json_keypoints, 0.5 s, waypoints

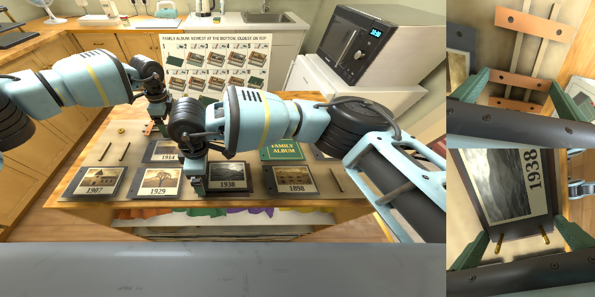R 401 62 33, -1 -4 -100, -100 -1 1, 106. L 619 215 30, 1 -1 -100, 100 1 1, 96. Base. Head 0 52. Camera 184 0 436, 62 0 -79, 0 -100 0
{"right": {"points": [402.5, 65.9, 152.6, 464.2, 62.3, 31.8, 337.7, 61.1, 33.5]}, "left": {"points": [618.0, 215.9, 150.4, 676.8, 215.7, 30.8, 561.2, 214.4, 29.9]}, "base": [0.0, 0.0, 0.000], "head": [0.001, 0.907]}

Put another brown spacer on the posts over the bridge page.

{"right": {"points": [407.5, 48.8, 176.5, 469.0, 45.1, 55.7, 342.6, 43.9, 57.5]}, "left": {"points": [606.5, 208.2, 176.7, 662.2, 208.0, 57.1, 552.7, 206.7, 56.2]}, "base": [-0.1, 0.0, 0.000], "head": [-0.001, 0.905]}
